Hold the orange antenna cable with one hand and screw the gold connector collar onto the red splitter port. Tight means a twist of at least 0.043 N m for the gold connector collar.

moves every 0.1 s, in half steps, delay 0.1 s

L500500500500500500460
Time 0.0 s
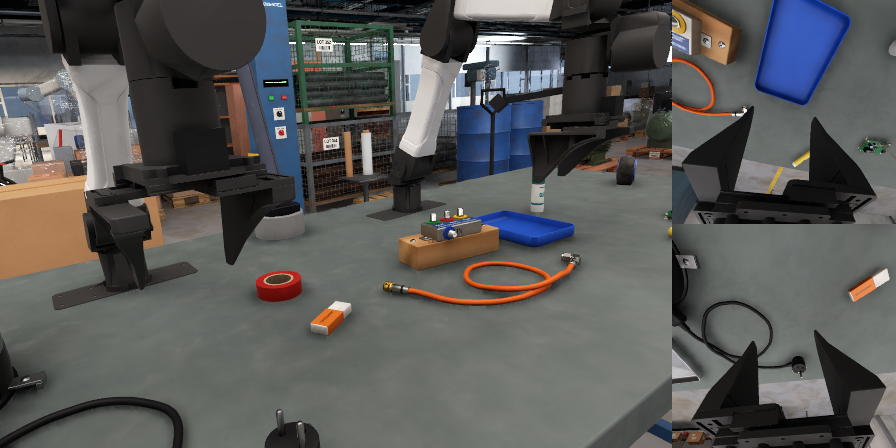C516 R461536342499600503582499557075 L582537427498600502582501557075

L494502495500498500460
L484504485500498503460
L464506468500494506473
L442508451500492508500
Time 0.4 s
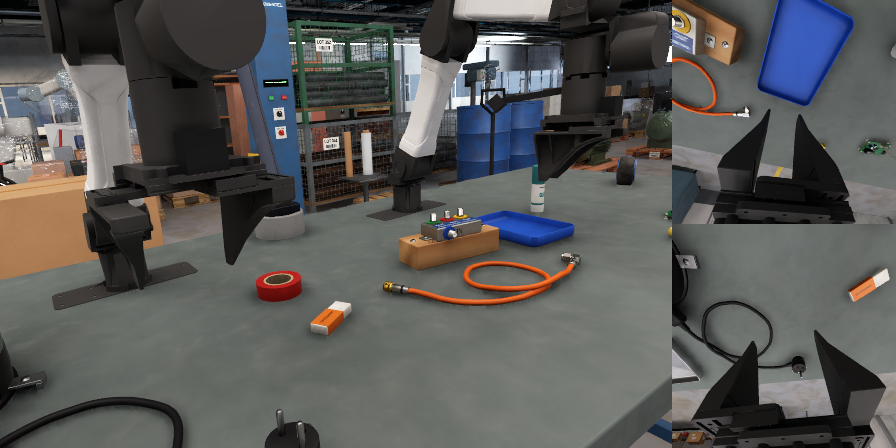C516 R461536342499600503582499557075 L580537426497600502581501558027

L424510438501490511500
L416512432502488513500
L410512430502488513500
L407514430502488513500
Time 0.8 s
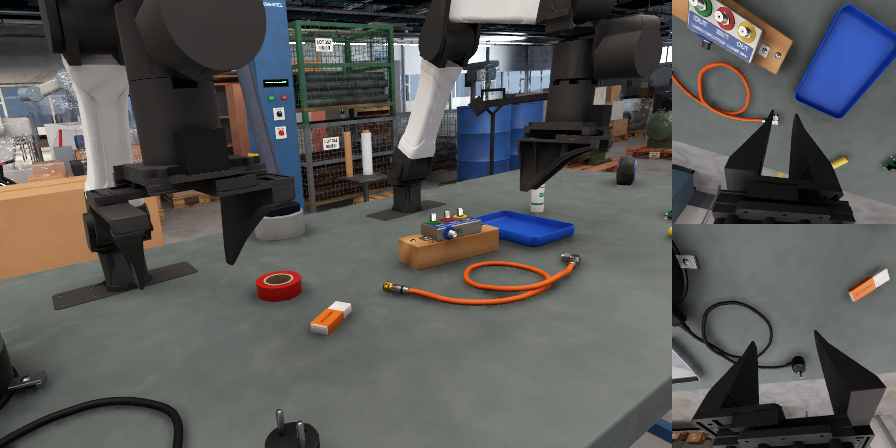C516 R461536342499600503582499557075 L566539414490599502577506564027

L408516431502488513500
L414516431502488513500
L416518432502486513500
L413518435501486514500
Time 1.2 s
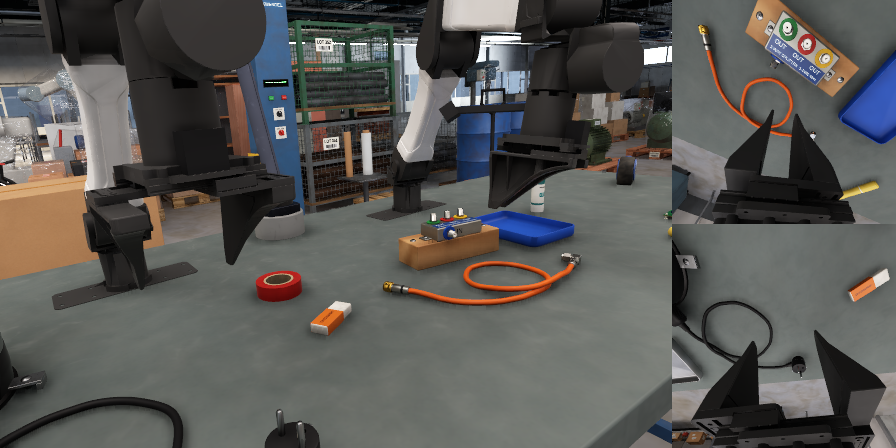C516 R461536342499600503582499557075 L549541400482598501571512570027

L409524437502488515500
L408528431502488515500
L416536435502488513500
L427542443502488513500
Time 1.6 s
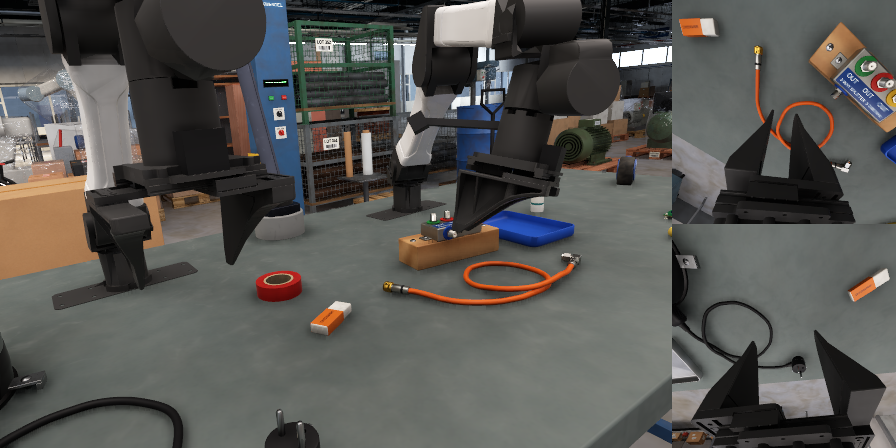C516 R461536342499600503582499557075 L532545387474596499563518576027

L444542455502490510500
L458536465500492508500
L473524479
hold
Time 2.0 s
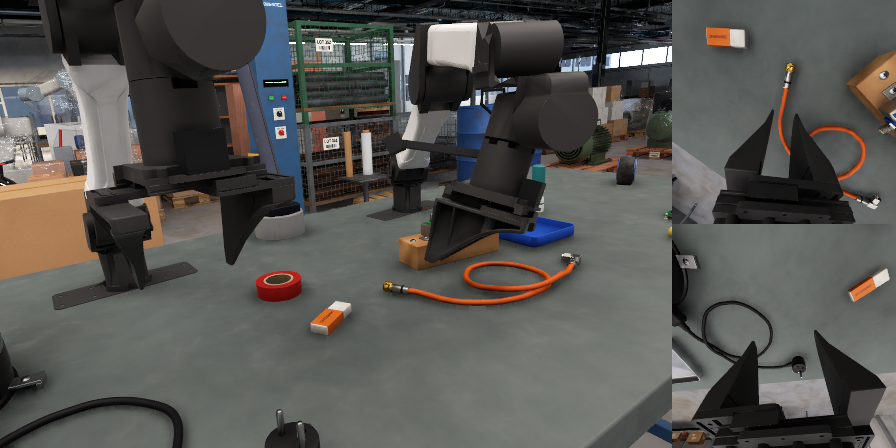C516 R461536342499600503582499557075 L523551380468595498557521580027

hold
hold
L493524496504500501500
L490536493506500500500
L490546491506500500500
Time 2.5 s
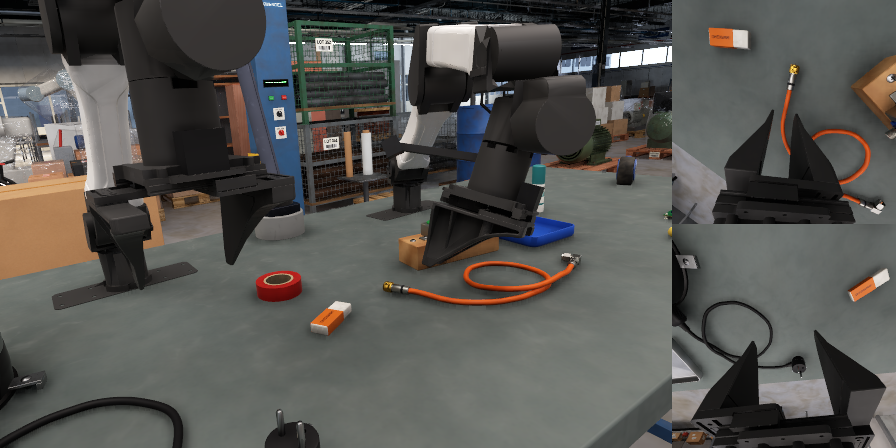C516 R461536342499600503582499557075 L522552379468595498557521580027

L491550489504500498500
L494548489
L497542492
L499538499501498499500
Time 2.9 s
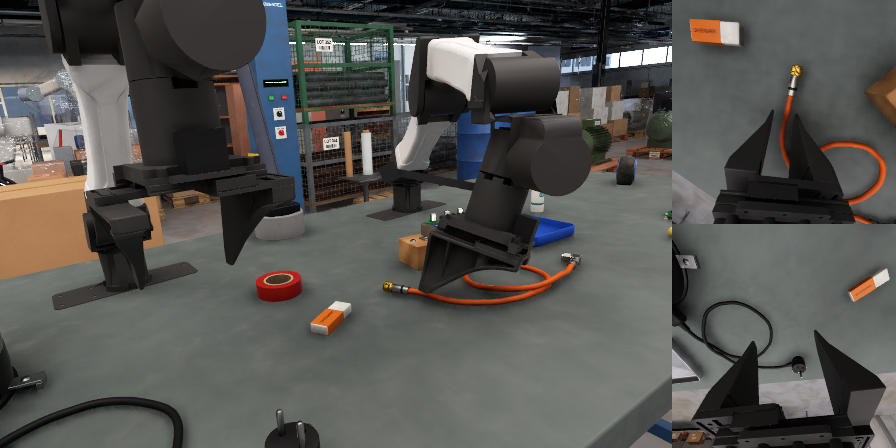C516 R461536342499600503582499557075 L521560378468595501557518580027

L499536504
L499536504
L499534504507500498473
L499534504
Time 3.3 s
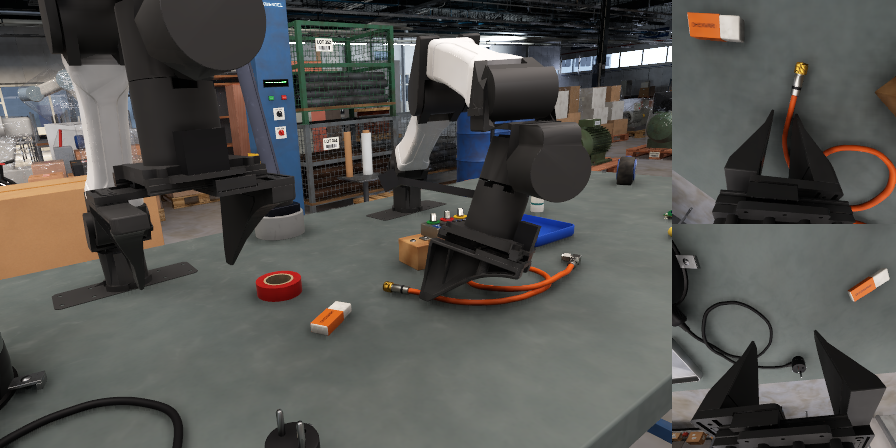C516 R461536342499600503582499557075 L521561377468595499556520580027

hold
L497530500503500500500
hold
hold
R506498508498496496477 L497524500499504499500
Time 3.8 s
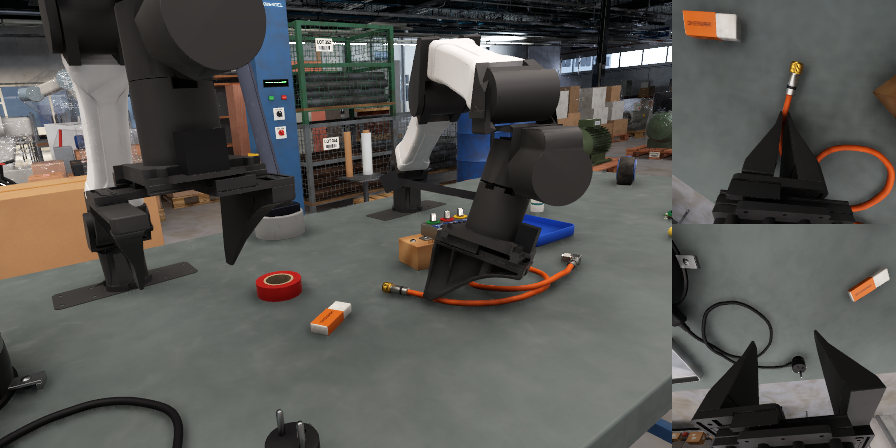C516 R461536342499600503582499557075 L521562377468595500556519580006

R514494520495492490500 L496514502493508499500
R526490537492488485500 L497498503484514497500
R537484552489482479500 L497478506477518496500
R544482561486476474500 L499456507471522496500
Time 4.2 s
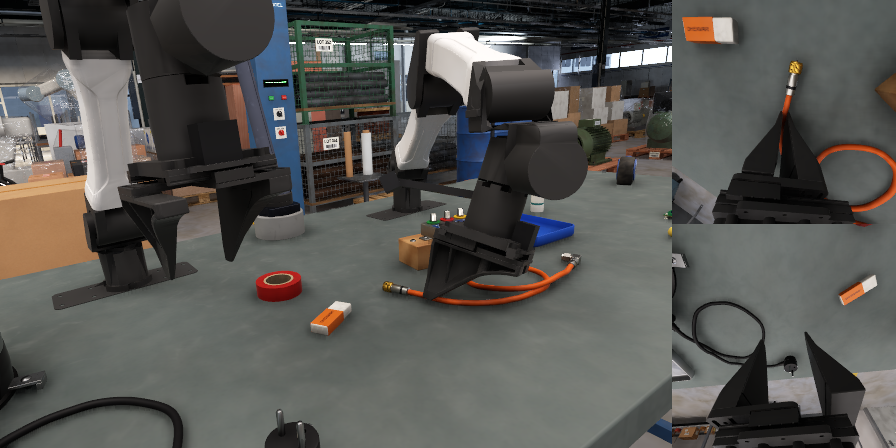C516 R464536347505600500579496562052 L521561378469595494561524576006

R545480567483474471500 L503438503466524496500
R546482568484476473500 L506428500460524497500
R549482568486476471500 L506428503459524498500
R551484569486474471500 L505434510462526498500
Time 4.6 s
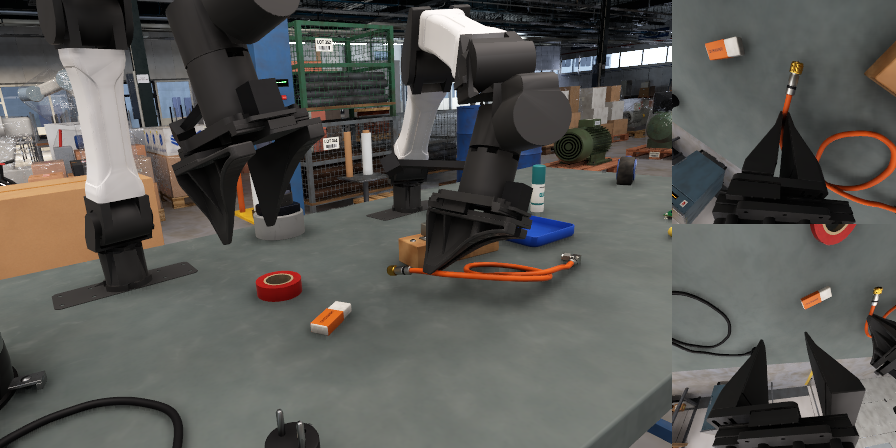C516 R473532359524597492566490575052 L522553379469593479571537559006

R551482572486474471500 L506442514463526499500
R554484575486476471500 L511450518463524499500
R557490578486476471500 L515452519463524499500
R559496577486476474500 L515452519463524499500
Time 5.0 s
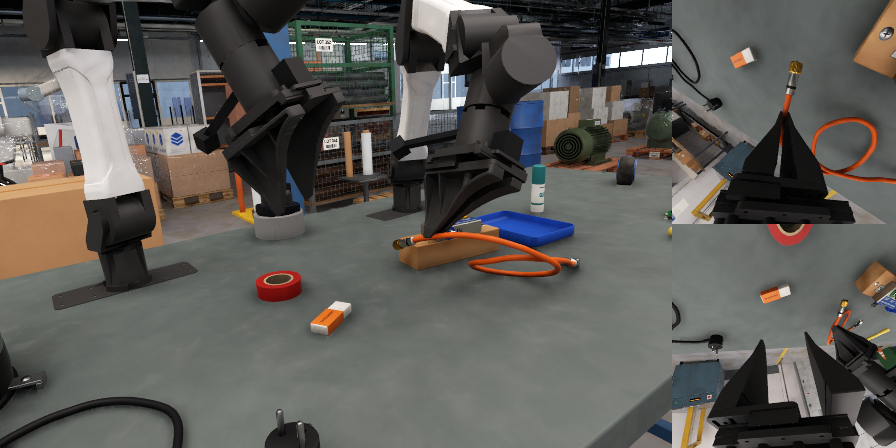C516 R484529373545589488549486586052 L524544382466587464580547537006

R562498577484476473500 L514452518462526498500
R568502577484476473500 L514452520462526498500
R572504581486476471500 L515454522462524501500
R577508579486478471500 L517454523462524501500
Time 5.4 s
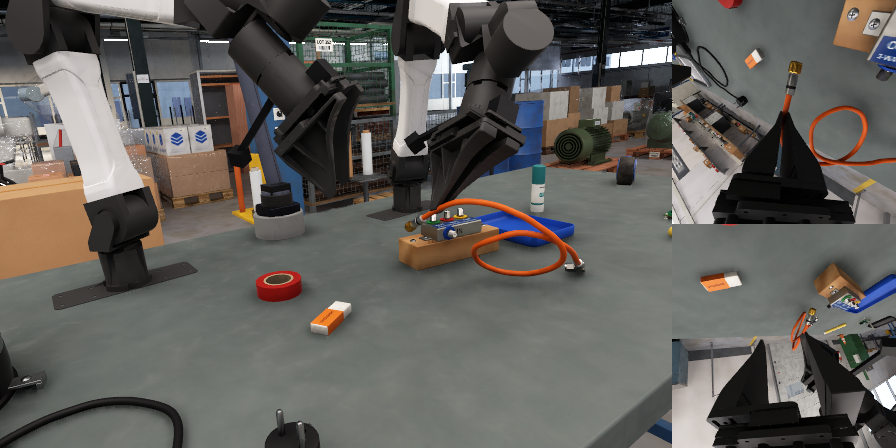C516 R497529388563577490531488594052 L527537386460577451585551512006

R575512578486478474500 L516456525462524498500
R578516578486478474500 L514454526460526497500
R576524577484478475500 L513456528462526498500
R568530574485478478500 L513458528462524498500
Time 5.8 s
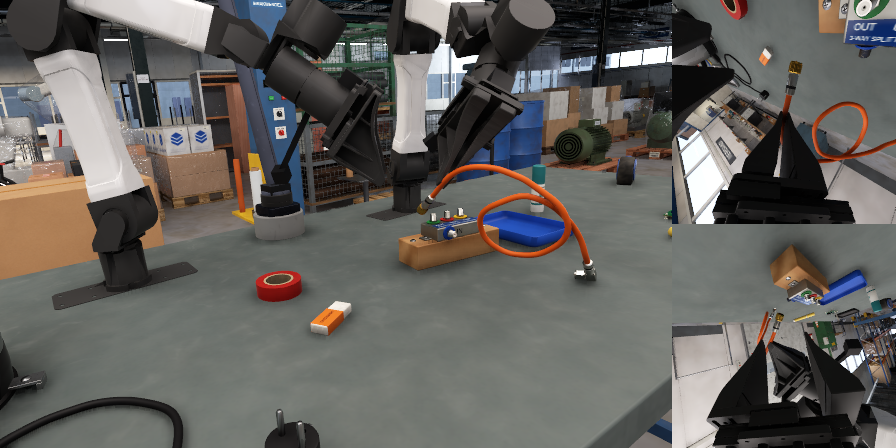C516 R513530404578562494514492599052 L530530391453565441586550486006

R560528567488480481500 L514460529460524497500
R550522553491484486500 L516462530459524495500
R535518536492490491500 L516464530459522492500
R520514520 L510468533459522492500
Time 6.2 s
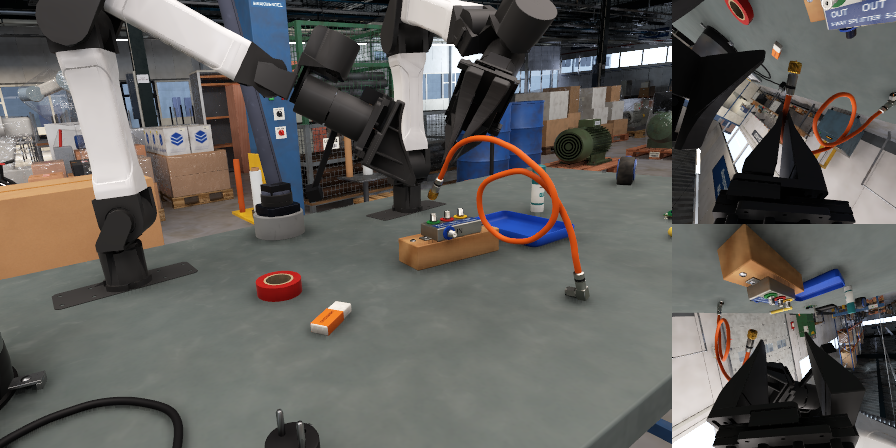C516 R524534416586551500501498600052 L533524397445552435583541463006

L506470538458520490500
L507474544458516487500
L504478549458512484500
R501506501 L501484550459508482500
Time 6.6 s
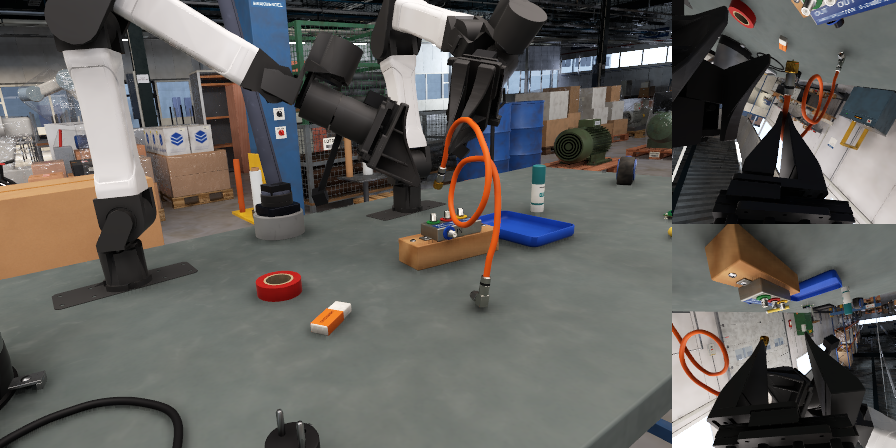C516 R525534417587550501500499600052 L535521405441541430581524446006

L501490547464506481500
L502492537471504485500
L503492527478504488500
hold
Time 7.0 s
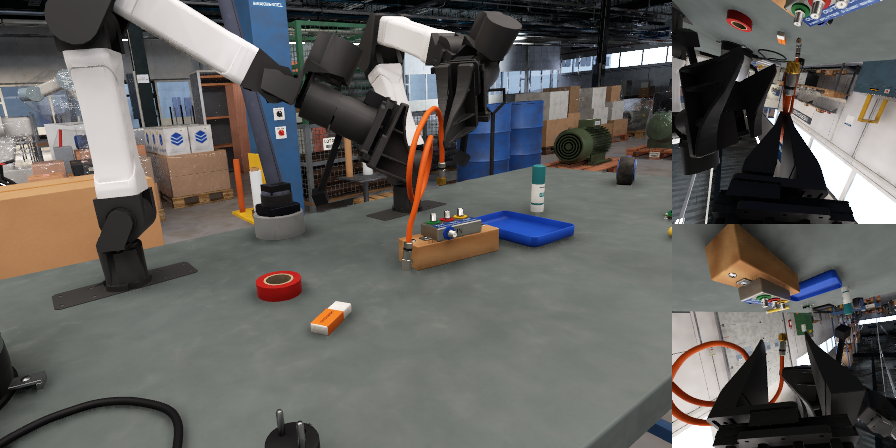C516 R525534417587550501500499600052 L535521414444533424581504441006

L497494506491502498500
hold
L499492501
hold
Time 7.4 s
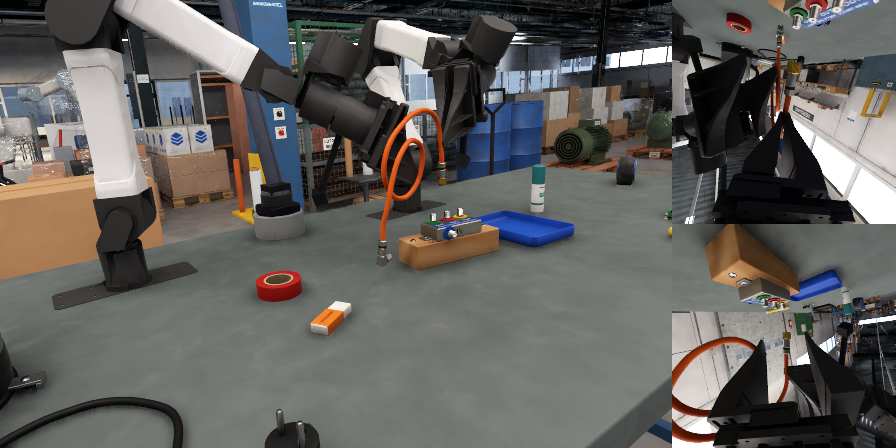C516 R525534417587550501500499600052 L535521415444532424581501441006

hold
hold
hold
hold
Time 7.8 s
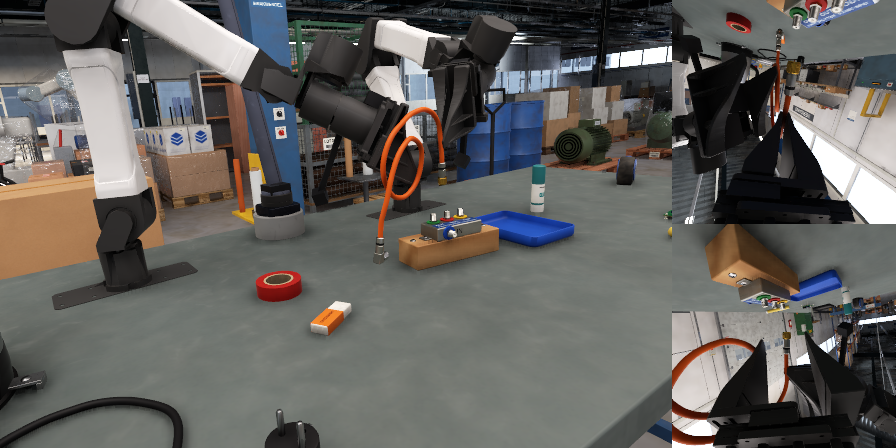C516 R525534417587550501500499600052 L536521415444532424581501441006

hold
hold
hold
hold
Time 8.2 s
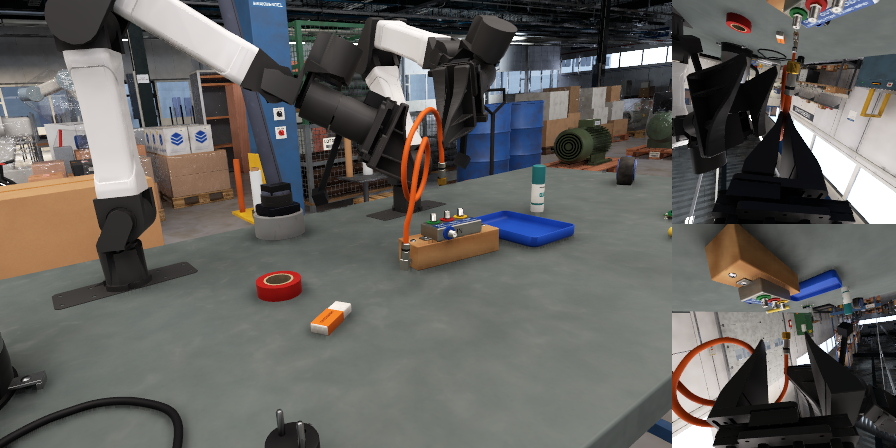C516 R525534418587550501500499600052 L536521415444532424581501441006

hold
hold
hold
hold
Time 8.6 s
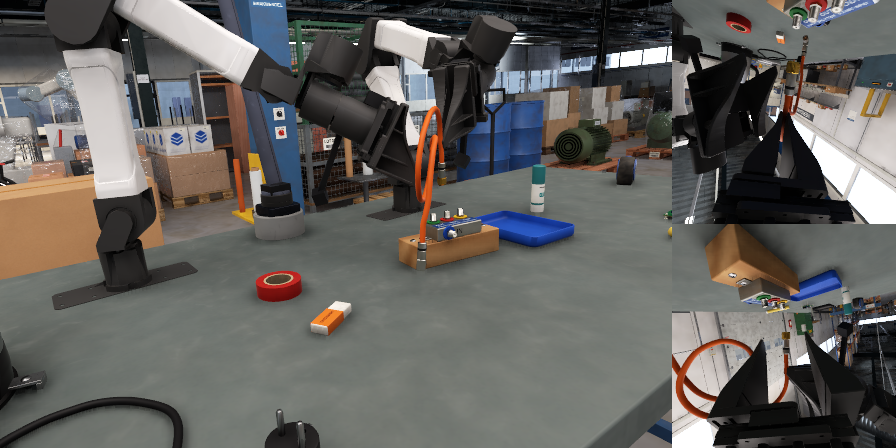C516 R525534418587550501500499600052 L536521415444532423581501441006

hold
hold
hold
hold
